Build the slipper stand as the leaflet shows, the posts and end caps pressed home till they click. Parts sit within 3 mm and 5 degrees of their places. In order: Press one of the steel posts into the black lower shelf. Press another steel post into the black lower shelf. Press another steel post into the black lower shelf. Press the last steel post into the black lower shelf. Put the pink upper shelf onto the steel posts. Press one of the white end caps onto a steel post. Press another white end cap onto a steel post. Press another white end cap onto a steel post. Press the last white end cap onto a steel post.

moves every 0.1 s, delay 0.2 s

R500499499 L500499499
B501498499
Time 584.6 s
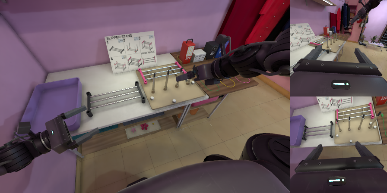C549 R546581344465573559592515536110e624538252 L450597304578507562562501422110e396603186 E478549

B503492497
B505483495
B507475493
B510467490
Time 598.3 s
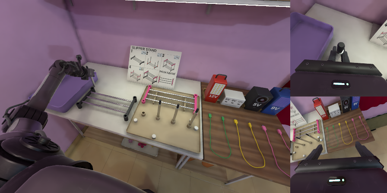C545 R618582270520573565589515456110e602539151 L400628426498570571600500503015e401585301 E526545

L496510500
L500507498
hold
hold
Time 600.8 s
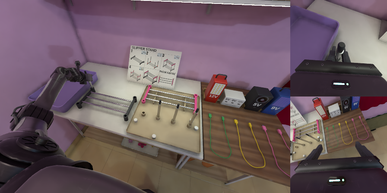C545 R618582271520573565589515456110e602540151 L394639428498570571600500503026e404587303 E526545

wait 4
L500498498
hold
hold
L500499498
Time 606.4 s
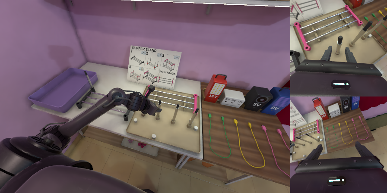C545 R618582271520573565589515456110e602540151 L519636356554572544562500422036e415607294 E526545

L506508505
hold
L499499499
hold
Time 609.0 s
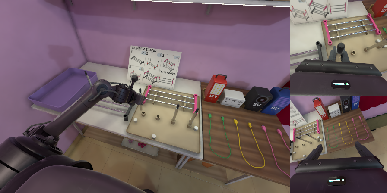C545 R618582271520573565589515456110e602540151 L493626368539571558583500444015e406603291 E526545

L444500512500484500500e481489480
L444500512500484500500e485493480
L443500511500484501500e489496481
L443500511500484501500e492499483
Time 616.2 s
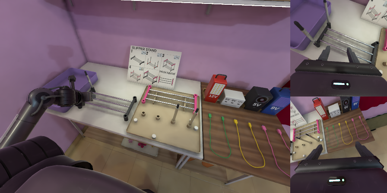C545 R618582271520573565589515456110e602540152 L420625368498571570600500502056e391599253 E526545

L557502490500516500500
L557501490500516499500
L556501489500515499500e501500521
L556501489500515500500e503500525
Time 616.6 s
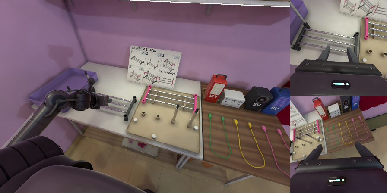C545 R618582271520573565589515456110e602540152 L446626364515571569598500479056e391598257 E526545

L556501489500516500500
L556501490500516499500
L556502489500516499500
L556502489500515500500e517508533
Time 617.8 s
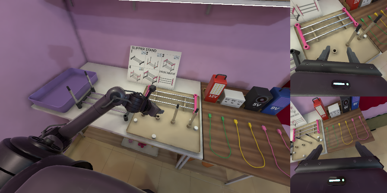C545 R618582271520573565589515456110e602539151 L522629350556571543561500421056e415608293 E526545

L526500493500508499500e520503508
L512499496e511502504
L502499498500501500500
hold
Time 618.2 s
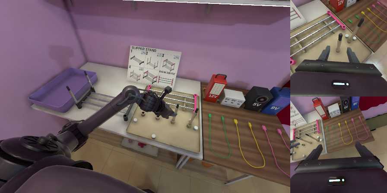C545 R617582270520573565589515456110e601539151 L537629346562571534548500412056e428611299 E526545

hold
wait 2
L498500500
L497500501
hold
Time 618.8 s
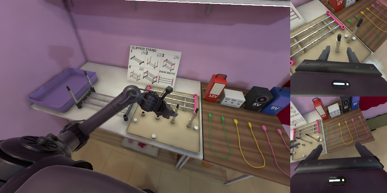C545 R617582271520573565589515456110e601540151 L537629346562571534548500412056e429611299 E526545

hold
hold
L505507503500500500478
L512515507
L518521509
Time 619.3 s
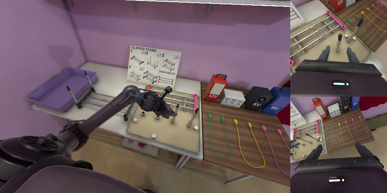C545 R617582271520573565589515456110e601540151 L537630346562571534548500412056e429611299 E526545

L521523511
L518521510501500499500
L513516507
L506508503
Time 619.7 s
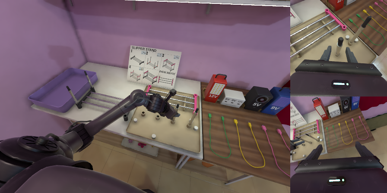C545 R617582271520573565589515456110e601540151 L545639351561571533548500412040e434612299 E526545

hold
hold
hold
L499499500
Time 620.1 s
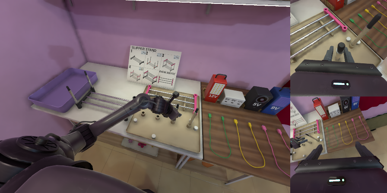C545 R617582270520573565589515456110e601539151 L549643353562571534548500412034e436613299 E526545

L500499500
hold
hold
hold
L499499499500500500466
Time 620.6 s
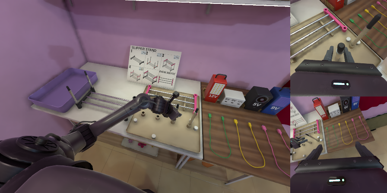C545 R617582271520573565589515456110e601540151 L549643353562571534548500412034e436613300 E526545

hold
L499499500
hold
hold
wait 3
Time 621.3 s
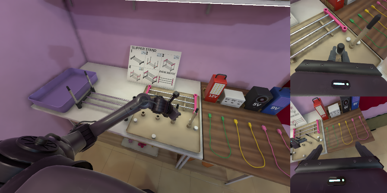C545 R617582271520573565589515456110e601540151 L549643353562571534548500412015e436613300 E526545

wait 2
L498489499
L498477499e507498504
L497465501e511496508
L493460504500499500500e511493511
L479471513499494500500e500493508
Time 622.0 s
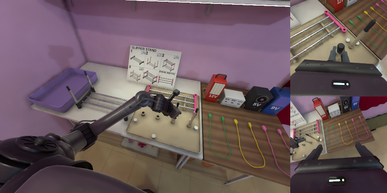C545 R617582270520573565589515456110e601539151 L549638353562571534548500412015e437613300 E526545

L465487523499489500500e487495502
L457496529500487500500e478497498
L453499531500486500500e476496496
L453499531500486500500e477495496
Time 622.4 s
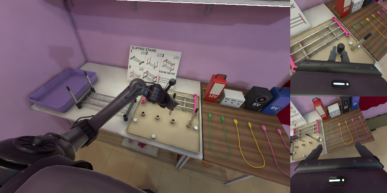C545 R617583271520573565589515456110e601539151 L540627359559571539556500417015e436610303 E526545

L453500531501486500500e478494496
L453500531500486500500e479494496
L453499531500486500500e482493497
L454500530500487500500e484493497
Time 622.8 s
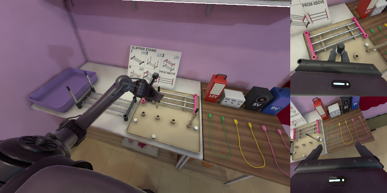C545 R617582270520573565589515456110e601539151 L520627372549571551572500430015e426608301 E526545

L457500528500488500500e487494498
L467499521500490500500
L478499514501493500500
L488500506501496501500
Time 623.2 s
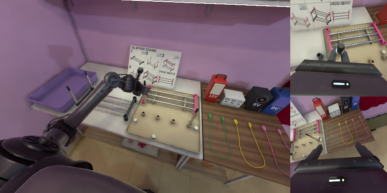C545 R617582270520573565589515456110e602539151 L500627386538571559584499446015e418605299 E526545

L496499501
L500499499500500500500
hold
L499499500
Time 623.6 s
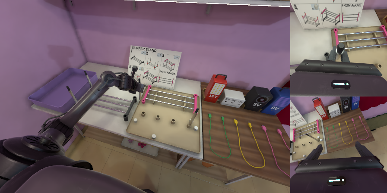C545 R617582270520573565589515456110e602539151 L494627390534571562588500452015e416604299 E526545

L494500504
L488500510
L482501516
L478501520
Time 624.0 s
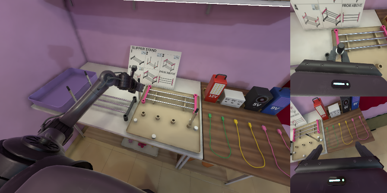C545 R617582271520573565589515456110e602540151 L493627392534571562588500452015e416604299 E526545

L480503519
L485506514e501500501
L491510507
L497511501
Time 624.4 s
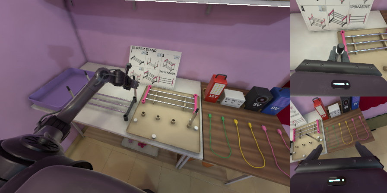C545 R617582270520573565589515456110e602539151 L485628399534571562588500452015e414601301 E526545

L499506499
hold
L499500499
hold
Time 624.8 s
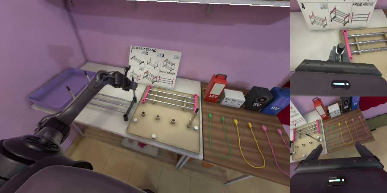C545 R617582270520573565589515456110e602539151 L483632401534571562588500452015e414602300 E526545

hold
hold
L500499498
hold
L500499499
L500499499
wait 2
L499502499
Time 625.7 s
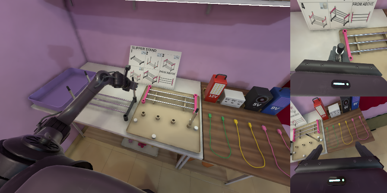C545 R617582270520573565589515456110e602539151 L483632401534571562588500452015e414602299 E526545

L499506499
L499509499
L500512499
L500513499
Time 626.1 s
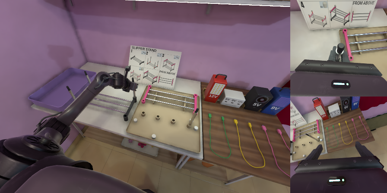C545 R617582270520573565589515456110e602539151 L483634401534571562588500452015e414602299 E526545

L500512499
L499513499
L499517498
L499518499
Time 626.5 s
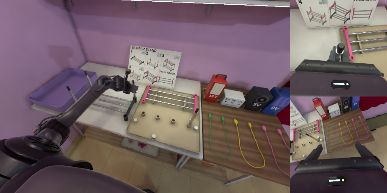C545 R617582271520573565589515456110e602540151 L483638402534570562588500452015e413603299 E526545

hold
L499518498
hold
L499517498
L499510498
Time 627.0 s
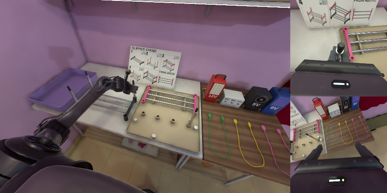C545 R618583271520573565589515456110e602540153 L483639403534569563588500452015e413603299 E526545

L499503498498500501530
L499501498
hold
hold
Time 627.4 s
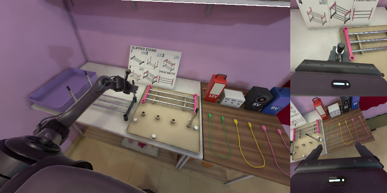C545 R618582271520573565589515456110e602540151 L483638402534570563588500452015e413603298 E526545

hold
hold
hold
hold
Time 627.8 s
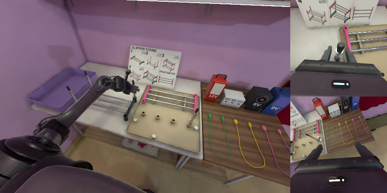C545 R618582271520573565589515456110e602540151 L483639401534571562588500452045e413603298 E526545

L496492493
L493483485e492499494
L489474477e487496491
L489470471500501500512e483493490
L502475468500504500500e489495494
